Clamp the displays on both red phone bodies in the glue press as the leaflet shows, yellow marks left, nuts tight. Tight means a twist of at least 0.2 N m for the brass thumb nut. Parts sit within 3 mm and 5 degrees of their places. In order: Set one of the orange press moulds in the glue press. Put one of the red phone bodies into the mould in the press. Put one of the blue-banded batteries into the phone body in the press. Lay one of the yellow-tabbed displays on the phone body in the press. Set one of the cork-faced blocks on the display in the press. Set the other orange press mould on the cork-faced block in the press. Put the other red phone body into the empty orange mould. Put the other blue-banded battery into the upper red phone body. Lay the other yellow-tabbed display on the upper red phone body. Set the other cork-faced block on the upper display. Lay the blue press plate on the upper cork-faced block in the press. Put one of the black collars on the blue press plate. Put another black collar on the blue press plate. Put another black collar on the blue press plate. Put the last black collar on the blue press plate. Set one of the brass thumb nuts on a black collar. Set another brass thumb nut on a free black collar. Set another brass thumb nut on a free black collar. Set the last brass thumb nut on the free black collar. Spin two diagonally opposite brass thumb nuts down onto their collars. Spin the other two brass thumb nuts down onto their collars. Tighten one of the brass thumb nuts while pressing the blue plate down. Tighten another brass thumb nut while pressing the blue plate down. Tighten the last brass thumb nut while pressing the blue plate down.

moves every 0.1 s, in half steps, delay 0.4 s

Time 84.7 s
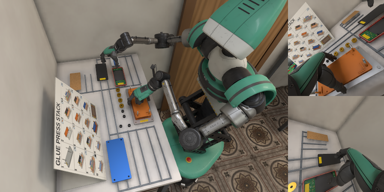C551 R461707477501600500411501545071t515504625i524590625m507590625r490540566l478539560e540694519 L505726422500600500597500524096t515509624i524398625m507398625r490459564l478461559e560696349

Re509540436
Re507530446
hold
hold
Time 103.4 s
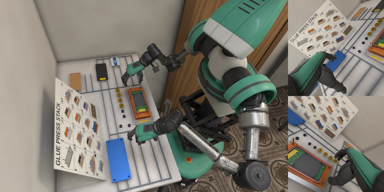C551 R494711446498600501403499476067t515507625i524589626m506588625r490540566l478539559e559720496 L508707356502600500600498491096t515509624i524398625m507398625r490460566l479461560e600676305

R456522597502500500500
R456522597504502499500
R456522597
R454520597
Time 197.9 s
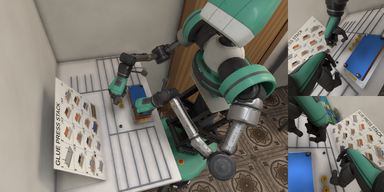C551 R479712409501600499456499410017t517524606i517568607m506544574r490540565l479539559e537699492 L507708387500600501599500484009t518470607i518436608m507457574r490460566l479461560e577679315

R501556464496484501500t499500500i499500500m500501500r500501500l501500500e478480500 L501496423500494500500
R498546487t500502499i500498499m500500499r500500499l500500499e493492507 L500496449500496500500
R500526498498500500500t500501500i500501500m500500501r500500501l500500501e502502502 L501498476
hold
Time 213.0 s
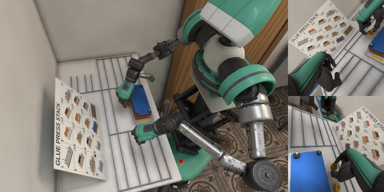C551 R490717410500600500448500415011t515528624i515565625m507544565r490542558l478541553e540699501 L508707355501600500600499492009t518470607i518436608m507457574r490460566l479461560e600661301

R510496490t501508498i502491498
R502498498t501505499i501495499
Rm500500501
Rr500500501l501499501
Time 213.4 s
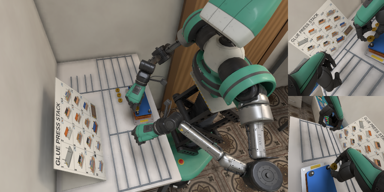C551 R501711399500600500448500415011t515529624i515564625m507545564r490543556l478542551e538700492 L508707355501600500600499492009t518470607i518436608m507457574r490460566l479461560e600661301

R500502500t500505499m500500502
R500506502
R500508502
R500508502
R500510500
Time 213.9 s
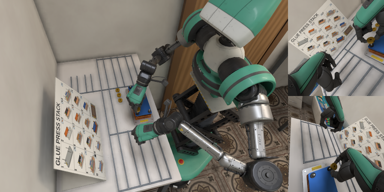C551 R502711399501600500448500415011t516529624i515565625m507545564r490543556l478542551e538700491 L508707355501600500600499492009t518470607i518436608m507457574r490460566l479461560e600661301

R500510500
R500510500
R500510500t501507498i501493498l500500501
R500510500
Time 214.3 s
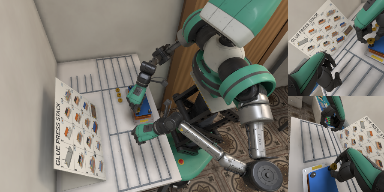C551 R502712399501600500448500415011t515528624i515565625m507545565r490543557l479541552e539701491 L508707355501600500600499492009t518470607i518436608m507457574r490460566l479461560e600661301

R500508500
R500508500
R500508500
R502508500
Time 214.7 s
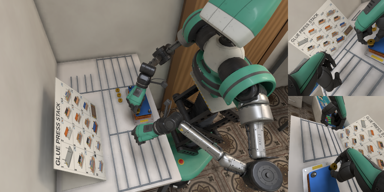C551 R501714399501600500448500415011t515528624i515565625m507545565r490543557l479541552e539701492 L508707355501600500600499492009t518470607i518436608m507457574r490460566l479461560e600661301

hold
R500498500t500508498
Rt501509498i501492498m500500499l500500499
Rr500500499l500501499
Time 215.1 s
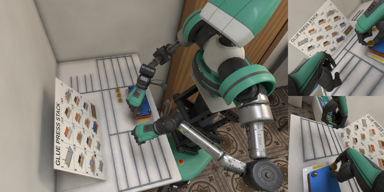C551 R501716399501600500448500415011t516528624i516564625m507545565r490543557l478541553e540701492 L508707355501600500600499492009t518470607i518436608m507457574r490460566l479461560e600661301

Rm500500498
Rl500501499
hold
Rt501507499i501494499
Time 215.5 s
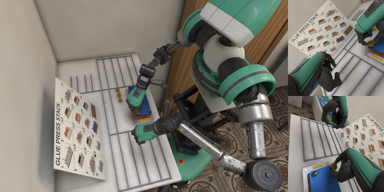C551 R501716399501600500448500415011t515529624i515564625m507545564r490543557l478541552e540701492 L508707355501600500600499492009t518470607i518436608m507457574r490460566l479461560e600661301

Rt500502500i500498500
Rt500499500i500501500l500500501
Rt500499500i500501500
Rt500498500i500502500
Rt500498500i500502500
Rt500494500i500506500m500500502r500499502l501499501
R502500500i500506500m500499506r500498504l501498503
Ri500505500r500499503l501498505
R500500500t500498500m500500506r500497504
Rm500500506r500498503l500500503
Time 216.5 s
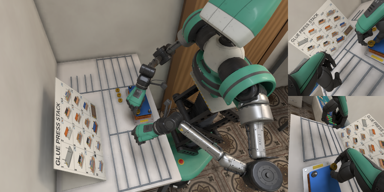C551 R501716399501600500448500415014t515526624i515566625m507545563r490543557l477542552e540701492 L508707355501600500600499492009t518470607i518436608m507457574r490460566l479461560e600661301

Ri500501500r500498503
Rr500500502l500500502
Rr500500502
hold
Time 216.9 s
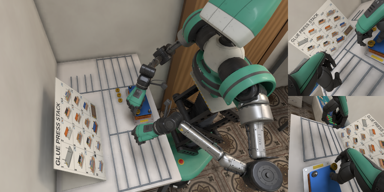C551 R502717399501600500448500415022t515521624i515572625m507544569r490541561l478540556e540701492 L508707355501600500600499492009t518470607i518436608m507457574r490460566l479461560e600661301

Rr500501501l501499501
Rm500500501r500501501
R500496500r500501501
R499484504
R496470509500502500500
R482470529500514500500
R470478551500526500500
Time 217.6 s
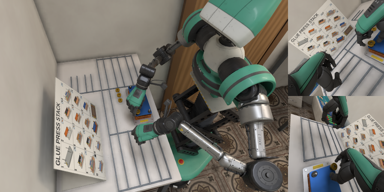C551 R501717399501600500448500415023t515521624i515573625m507544574r490540565l479539560e540701492 L508707355501600500600499492009t518470607i518436608m507457574r490460566l479461560e600661301

R460490568500532500500
R457496575500534500500
R454500577500536500500
R454498577500536500500
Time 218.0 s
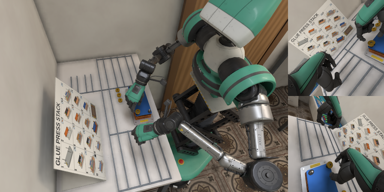C551 R499711403500600500442500419023t515521624i515573625m507544574r490540566l479539560e539700493 L508707355501600500600499492009t518470607i518436608m507457574r490460566l479461560e600661301

R454500577502534500500
R454500577502534500500
R454500577500536500500
R454500577500536500500
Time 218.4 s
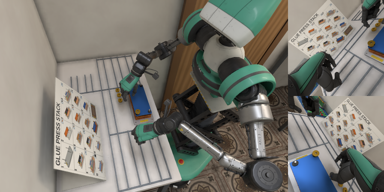C551 R490711419501600499423500436023t515521624i515573625m507544574r490540566l479539560e542700502 L508707355501600500600499492009t518470607i518436608m507457574r490460566l479461560e600661301

R457502575502534500500
R460508568502532500500
R472524548500522500500
R484540527500512500500
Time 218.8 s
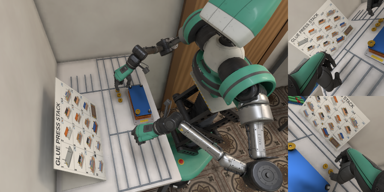C551 R480710435500600499409500458023t515521624i515573625m507544574r490540566l479539560e545698509 L508707355501600500600499492009t518470607i518436608m507457574r490460566l479461560e600661301

R494554511
R498558502
R500552498
R502540498
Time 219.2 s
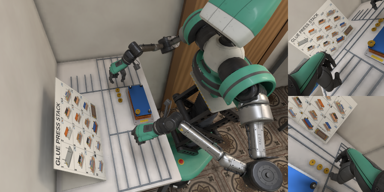C551 R473714448501600499403501476023t515521624i515573625m507544574r490540566l479539560e548697513 L508707355501600500600499492009t518470607i518436608m507457574r490460566l479461560e600661301

R502522500
hold
hold
hold
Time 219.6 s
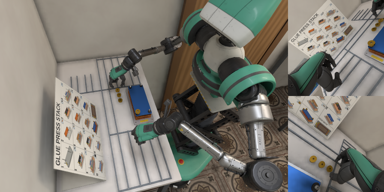C551 R472725448501600500403501477023t515521624i515573625m507544574r490540566l479539560e552699514 L508707355501600500600499492009t518470607i518436608m507457574r490460566l479461560e600661301

hold
R500510500
R498522500
R500526500
R500522500
R500518498
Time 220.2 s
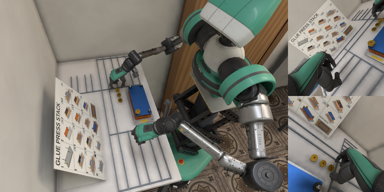C551 R473727449500600500403500477023t515521624i515573625m507544574r490540566l479539560e553700514 L508707355501600500600499492009t518470607i518436608m507457574r490460566l479461560e600661301

R500514500
R500508500
hold
hold
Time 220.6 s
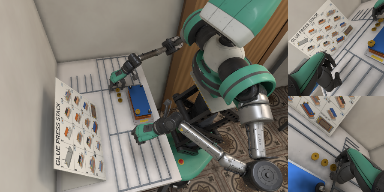C551 R472732449500600500403500477023t515521624i515573625m507544574r490540566l479539560e555700514 L508707355501600500600499492009t518470607i518436608m507457574r490460566l479461560e600661301

Rt500505500i500495500
Rt500511500i500489500
Rt500504500i500496500
Rt501509498i501490498m500500497r500501498l500500498
Rt501514496i502485496r500500497
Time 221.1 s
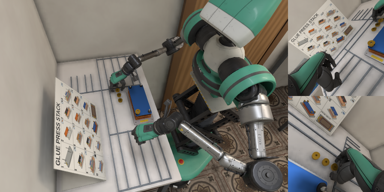C551 R472734448500600500403500477023t515521624i515573625m507544574r490540566l479539560e555701514 L508707355501600500600499492009t518470607i518436608m507457574r490460566l479461560e600661301

Rt501515496m500500497l501500497
Rt501513497m500500497r500500497
Rm500500497r500500497l501501497
Rm500500497
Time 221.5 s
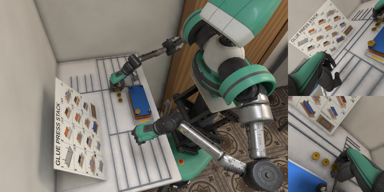C551 R472734448500600500403500477013t515527624i515567625m507544574r490540565l479539559e555701514 L508707355501600500600499492009t518470607i518436608m507457574r490460566l479461560e600661301

Rm500500497r500500497l500500498
Rm500500497l500500498
R502490500
R502472500m500500497r499501498l500501498
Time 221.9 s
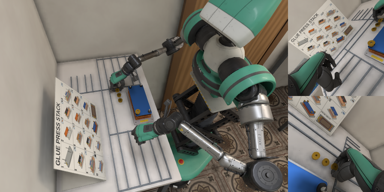C551 R472734448500600500403500477010t514530624i515565625m507544570r490540561l479539556e555701514 L508707355501600500600499492009t518470607i518436608m507457574r490460566l479461560e600661301

R500448500
R500430500
R513418496t503513496m500501498r500501499l500501499
R530412492
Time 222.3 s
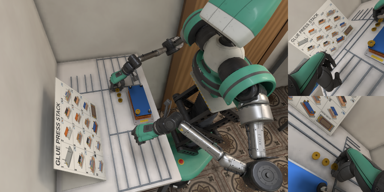C551 R473733448501600500403500477010t514530624i515564625m507544566r491540559l479540553e555701514 L508707355501600500600499492009t518470607i518436608m507457574r490460566l479461560e600661301

R556428487
R579458481t502512497r500501499l500501499
R579486481
R558502485
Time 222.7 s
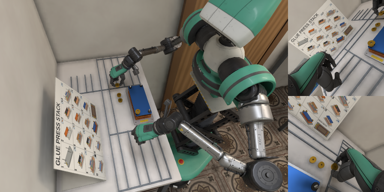C551 R473722448500600500403500477010t514530624i515564625m507544564r490541557l478541552e551699514 L508707355501600500600499492009t518470607i518436608m507457574r490460566l479461560e600661301

R533508490
R513506496
hold
hold
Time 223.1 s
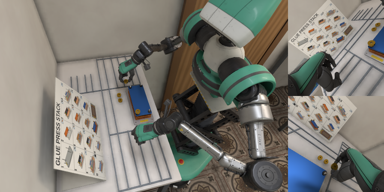C551 R485710445500600500403500477010t515530624i515565625m507545563r490542556l478542551e553699514 L508707355501600500600499492009t518470607i518436608m507457574r490460566l479461560e600661301

hold
R500502500
R500506500
R502508500
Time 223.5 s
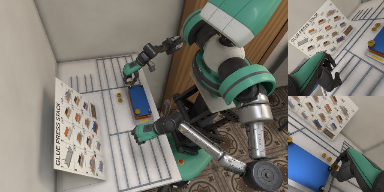C551 R492711443500600500403500477010t515530624i515565625m507545563r490542556l478542551e555700515 L508707355501600500600499492009t518470607i518436608m507457574r490460566l479461560e600661301

R502508500
R502510500
R500510500e502496509
R500510500
R500508500
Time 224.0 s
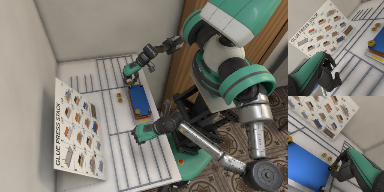C551 R492712443500600500403500477010t515530624i515565625m507545563r490542556l478542551e556700515 L508707355501600500600499492009t518470607i518436608m507457574r490460566l479461560e600661301

R500510500
R500510500
R500508500
R500508500
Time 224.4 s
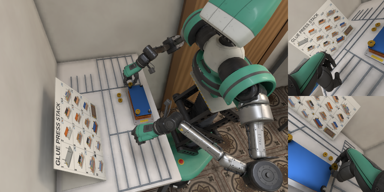C551 R492714443500600500403500477010t515530624i515565625m507545563r490542556l478542551e556699516 L508707355501600500600499492009t518470607i518436608m507457574r490460566l479461560e600661301

R500506500t501514496i502486496r500501500
hold
R500500500
hold
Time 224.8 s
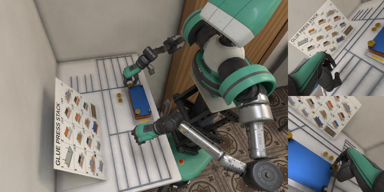C551 R492716443500600500403500477010t515530624i515564625m507545563r490542556l478542551e557700516 L508707355501600500600499492009t518470607i518436608m507457574r490460566l479461560e600661301

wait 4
Rt500507498i501493498
Rt500501500i500500501
Rt500499500i500501500
Rt500498500i500501500
Rt500498500i500502499
Rt500497500i500503500
Rt500494500i500507500m500499504r500499504l501498502
Rt500494500m500499506l500499502
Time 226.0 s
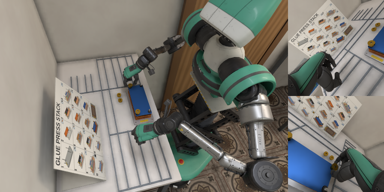C551 R492717443500600500403500477011t515529624i515565626m507545563r490543556l478542551e558700517 L508707355501600500600499492009t518470607i518436608m507457574r490460566l479461560e600661301

Rr500498507l500499504
Rm499500506r500500504l500499503
Rm499500506r499501503l501497504
Rr500500502l501498503
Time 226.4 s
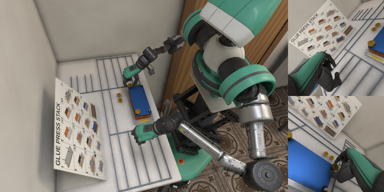C551 R492717443500600500403500477017t515525624i515569625m507545563r490543557l478542551e558700517 L508707355501600500600499492009t518470607i518436608m507457574r490460566l479461560e600661301

Rl501500504
hold
Rm500500501r500499501l500500502
R498488500r500499501l500500501
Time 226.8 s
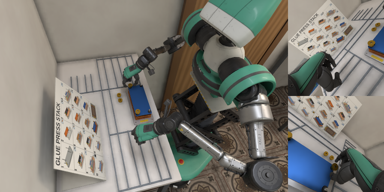C551 R492717443500600500403500477023t515521624i515573625m506544570r490541563l478540555e558700517 L508707355501600500600499492009t518470607i518436608m507457574r490460566l479461560e600661301

R494472499r500499501
R481466494500484500500r500500501
R463474491500456500500
R447486488500434500500
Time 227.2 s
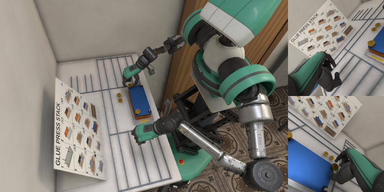C551 R492717443500600500403500477023t515521624i515574625m506543574r490541565l479539559e558700517 L508707355501600500600499492009t518470607i518436608m507457574r490460566l479461560e600661301

R440496486500426500500
R443508487498434502500
R458524488498452502500
R475544493498472502500
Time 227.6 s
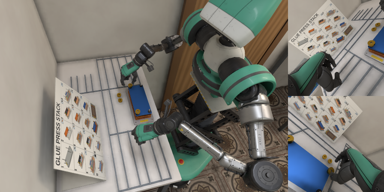C551 R488711442501600500407501463023t515521624i515574625m506543574r490540566l479539560e552698516 L508707355501600500600499492009t518470607i518436608m507457574r490460566l479461560e600661301

R488558498
R498562500500498500500
R502554500
R502536500
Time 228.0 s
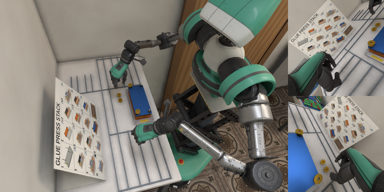C551 R476713440501600500433500426023t515521624i515574625m506543574r490541566l479539560e544693517 L508707355501600500600499492009t518470607i518436608m507457574r490460566l479461560e600661301

R500516500
hold
hold
hold
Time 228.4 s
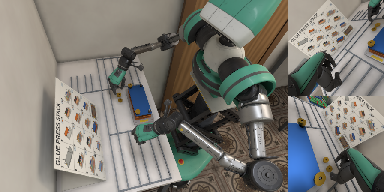C551 R475725439501600500437500423023t515521624i515574625m506543574r490541566l479539560e547695516 L508707355501600500600499492009t518470607i518436608m507457574r490460566l479461560e600661301

hold
R500512500
R500522500
R500526500
R500522500
R500518500
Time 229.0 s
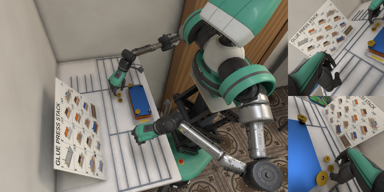C551 R475727439500600500436500423023t515521624i515574625m506543574r490541566l479539560e548695516 L508707355501600500600499492009t518470607i518436608m507457574r490460566l479461560e600661301

R500514500
hold
hold
hold
